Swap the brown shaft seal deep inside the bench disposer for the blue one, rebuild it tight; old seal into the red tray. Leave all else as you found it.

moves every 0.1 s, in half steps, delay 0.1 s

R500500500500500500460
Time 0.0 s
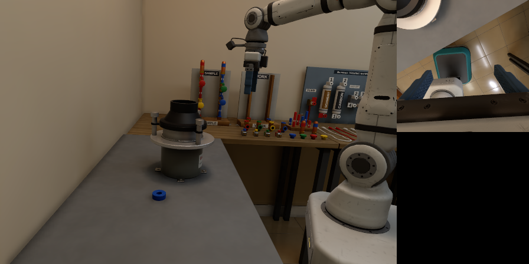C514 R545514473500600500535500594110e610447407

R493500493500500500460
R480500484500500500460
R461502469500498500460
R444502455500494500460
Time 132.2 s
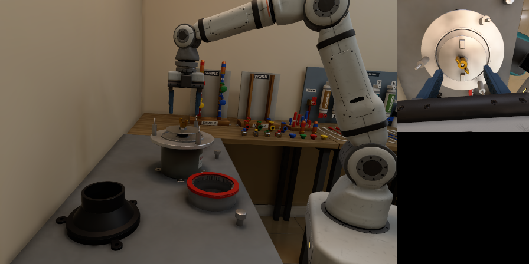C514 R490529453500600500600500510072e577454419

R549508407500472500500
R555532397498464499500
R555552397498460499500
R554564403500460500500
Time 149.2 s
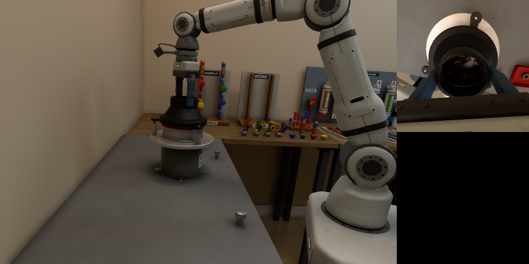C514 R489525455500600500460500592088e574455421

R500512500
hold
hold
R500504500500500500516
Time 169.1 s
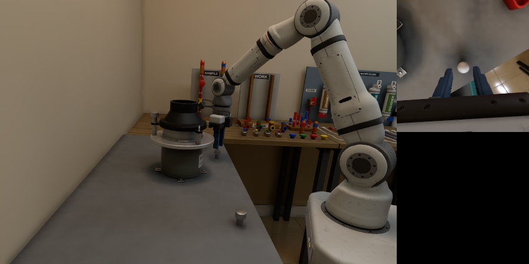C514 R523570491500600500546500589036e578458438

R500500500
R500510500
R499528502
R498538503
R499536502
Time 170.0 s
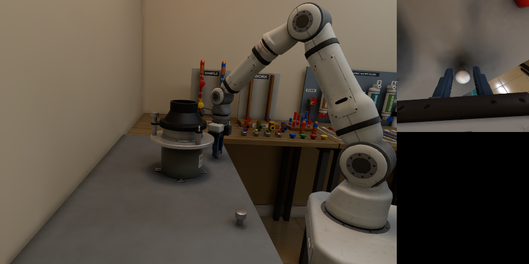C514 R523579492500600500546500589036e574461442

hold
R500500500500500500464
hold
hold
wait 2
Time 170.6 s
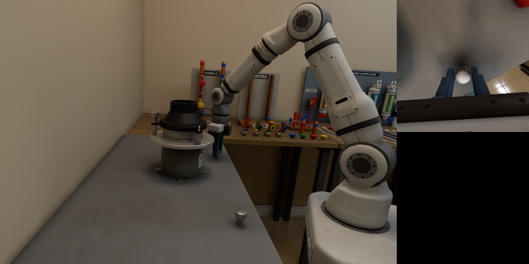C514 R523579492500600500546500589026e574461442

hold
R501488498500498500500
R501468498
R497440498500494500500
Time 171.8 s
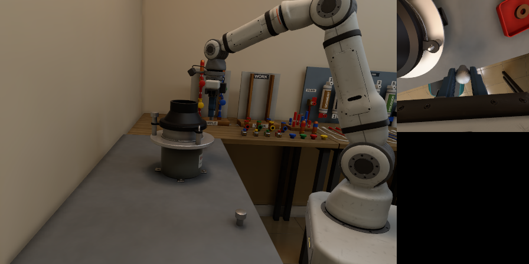C514 R512536484500600501517499599025e583454428

R445486463497488501500
R467506480499496502500
R487506491
hold
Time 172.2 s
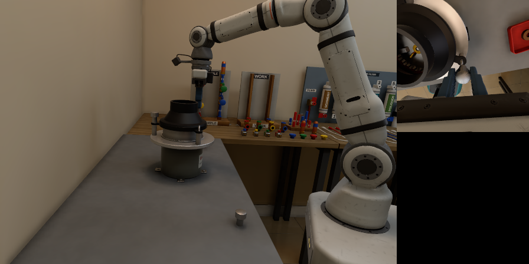C514 R501530476500600500507500600025e578455427

hold
hold
R501504503
R501510503
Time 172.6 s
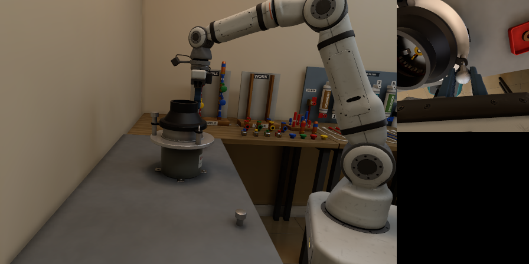C514 R500530476500600500507500600025e578455427

R500514500
R500516500
R500516500
R500516500
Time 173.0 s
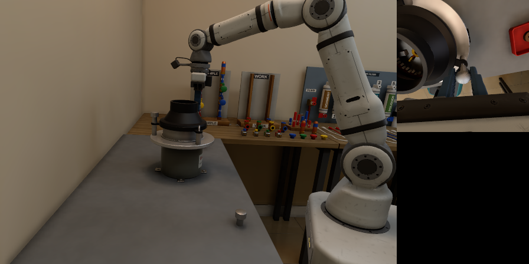C514 R500534476500600500507500600025e577456428

R500514500
R500512500500504500500
R502508501500522500500
R502504501500542500500
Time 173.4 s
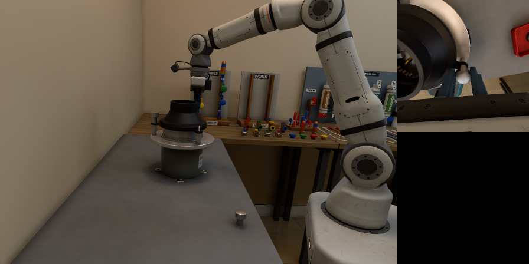C514 R500536476500600500508500600025e576456428

R502506501500552500500
R502506501500552500500
R502506501500534500500
hold
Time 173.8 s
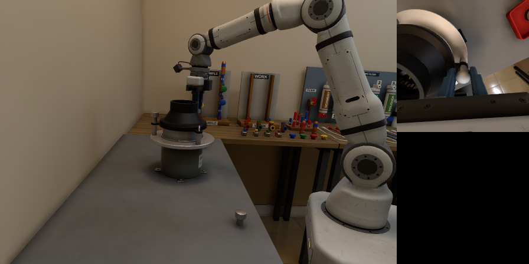C514 R500536476500600500540500591025e576456428

hold
R502504501500500500510
hold
R500502500
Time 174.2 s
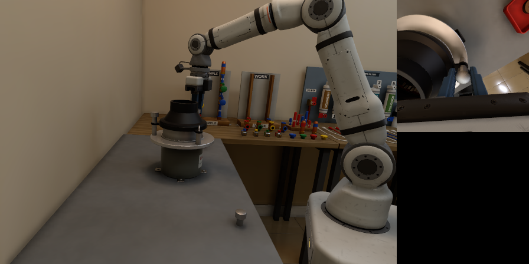C514 R500536476500600500545500589028e576456428

R498496503
R489498517
R482504534
R493504546
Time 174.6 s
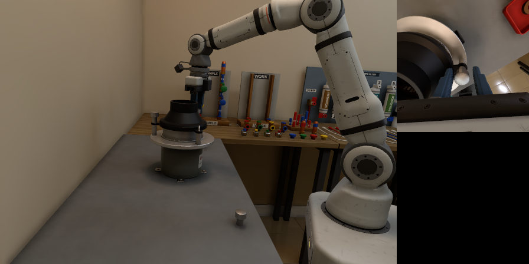C514 R499536478500600500545500589036e574457430

R517502553
R542502534
R549500499
R546500475
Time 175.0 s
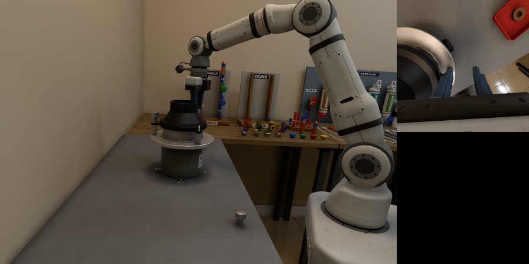C514 R502537486499600500546500589034e576457432

R537498467
R512498457
R485498451
R463498470
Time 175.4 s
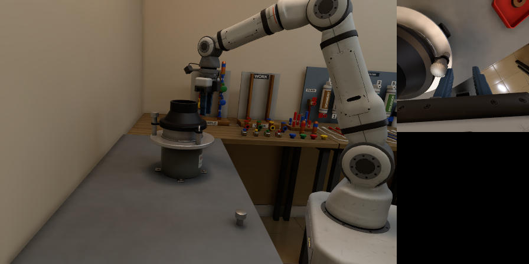C514 R508537481500600500546500589034e581454428

R451498498
R448498523
R461498536
R490498544
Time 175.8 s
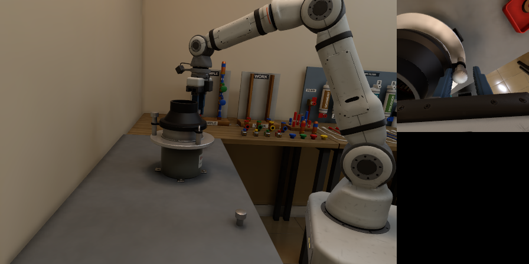C514 R500537478500600500545500589036e576456429

R517496553
R542496534
R548496501
R547496477
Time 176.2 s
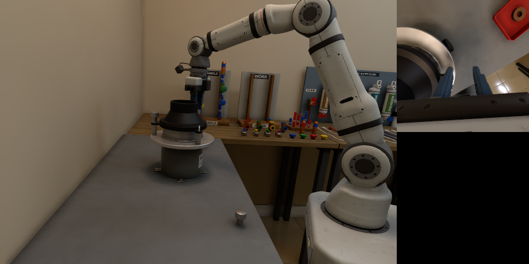C514 R501537486499600500546500589034e574458433

R539496468
R512496457
R483496450
R461496469
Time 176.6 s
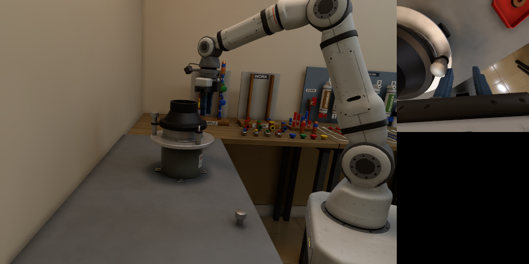C514 R508537479500600500545500589034e580454427

R451496498
R448496523
R462496535
R490496544
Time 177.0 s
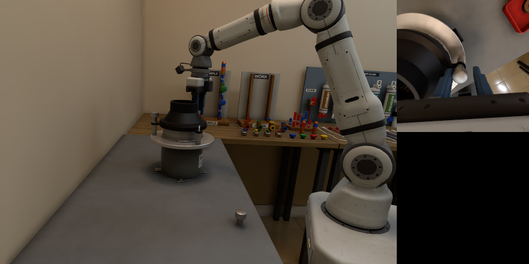C514 R500537478500600500545500589036e576456429

R519496554
R546494539
R555494508
R553494483
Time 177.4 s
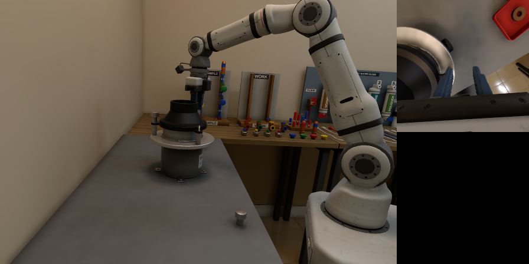C514 R503537486500600500546500589035e577457432

R543498469
R512500450
R478500439
R454500464
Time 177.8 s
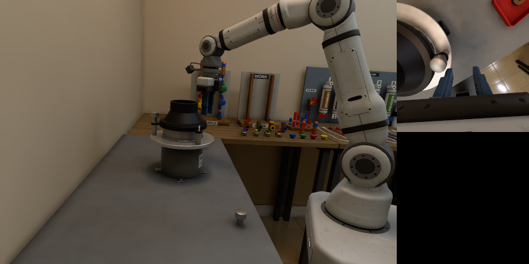C514 R509536480499600500545500589035e582454427

R450500495
R467500509
R488500504
R500498500500500500500
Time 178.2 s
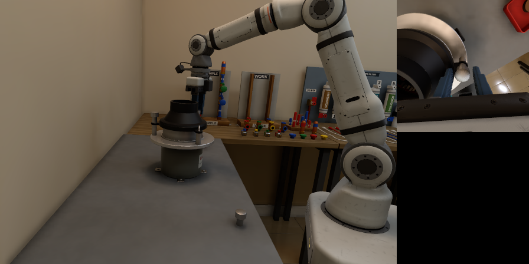C514 R500536476500600500545500589035e577456428

hold
R500500500500500500481
hold
hold
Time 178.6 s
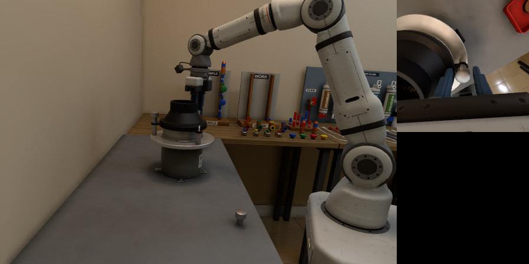C514 R500536476500600500545500589035e576456428

hold
hold
hold
R502500501500508500500
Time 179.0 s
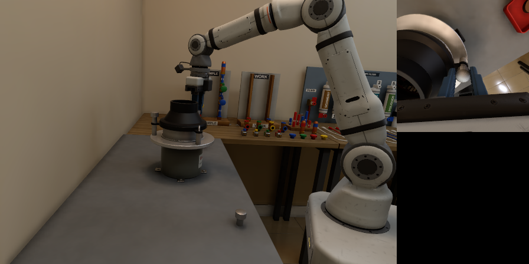C514 R500536476500600500545500589025e577456428

R501500503500546500500
R501500503500588500500
R501500503500610500500
R501500503500614500500
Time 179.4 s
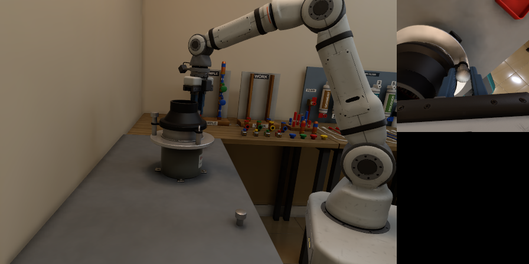C514 R500536476500600500577500563025e577456428

R502500501500616500500
R502500501500618500500
R502500501500618500500
R502500501500616500500
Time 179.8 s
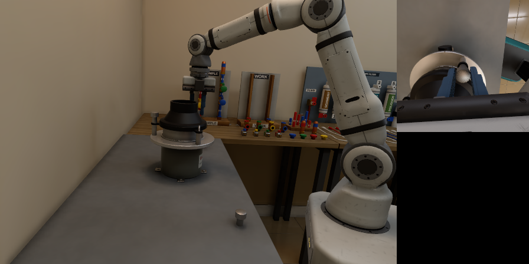C514 R500536476500600500600500496025e576456428

R502500501500616500500
R500500500500614500500
R500502500500616500500
R500502500500608500500
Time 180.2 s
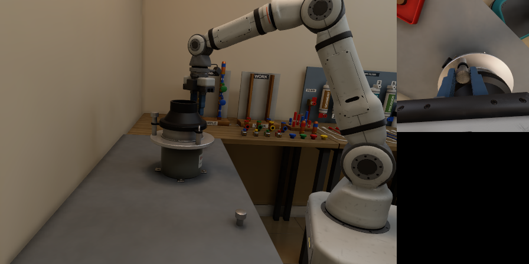C514 R500536476500600500564500424026e576456428

R500500500500570500500
R500500500500528500500
hold
hold
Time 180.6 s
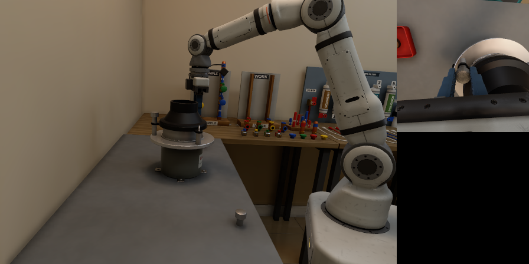C514 R500536476501600500520500402025e576456428

R500500500500504500511
R500498500
hold
R500494500
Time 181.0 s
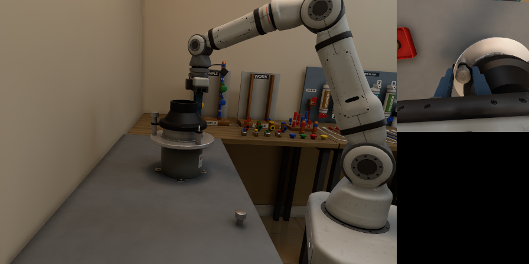C514 R500536476501600500518500402036e576456428

R500480500
R500462500
R501438498499498502500
R502420489499494502500
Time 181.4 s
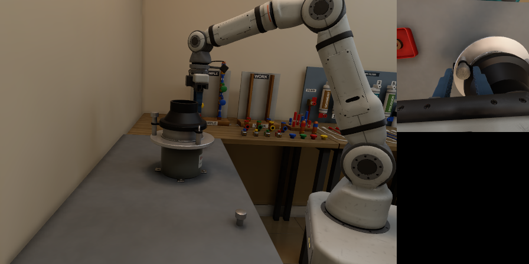C514 R500532476501600500518500402036e577455427

R510416468500482500500
R517424444500470500500
R524456415500456500500
R532490393500444500500
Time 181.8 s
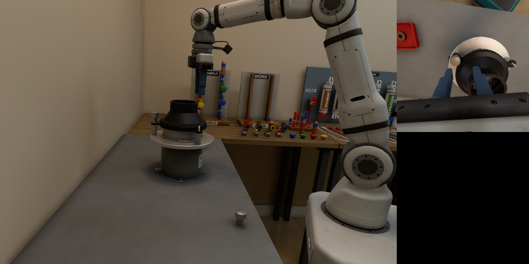C514 R503514467500600500534500406036e585451420

R534518386500436500500
R534534386500436500500
R532548389500436500500
R532556393498434499500
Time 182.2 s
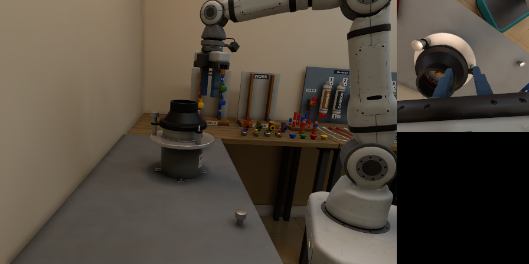C514 R509518446500600500568501427036e595448412

R532562396498434499500
R531564398498434499500
R530568399500434500500
R528570403499436502500
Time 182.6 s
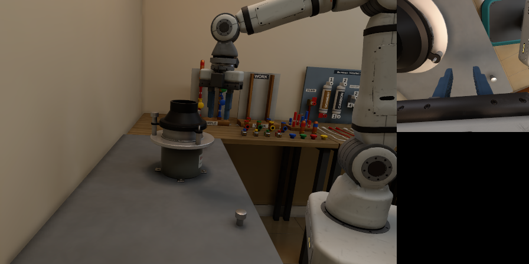C514 R516530424500600501595500468036e604447407

R528574403497436501500
R528576405498436499500
R527580407498436499500
R525582410498440499500
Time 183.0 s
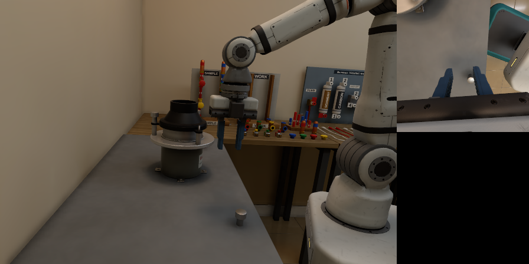C514 R522546403500600501599500515036e605447406

R523582416498450499500
R521580427497462501500
R515566450497478501500
R507548471
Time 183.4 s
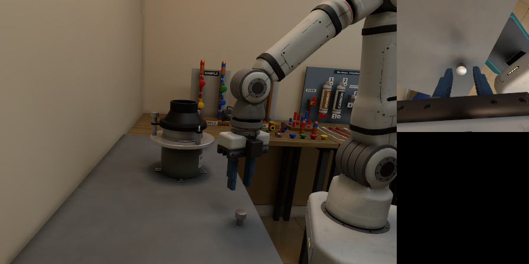C514 R527564385500600500586500551036e598448402

R502526487500498500500
R501510496500500500500
hold
hold
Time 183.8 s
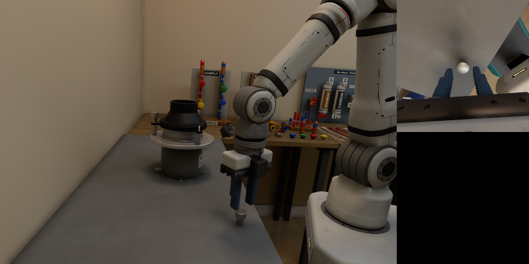C514 R528570381500600500584500554036e593449400

hold
hold
R500516500
R500534500
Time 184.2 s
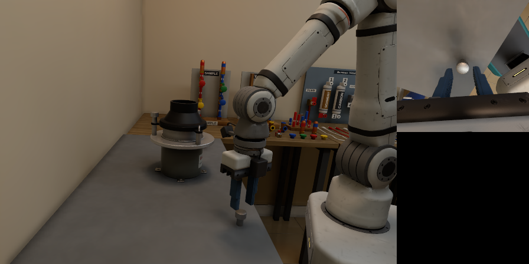C514 R528572381500600500584500554036e593449400

R500540500
R500534500
R500520500
R500506500
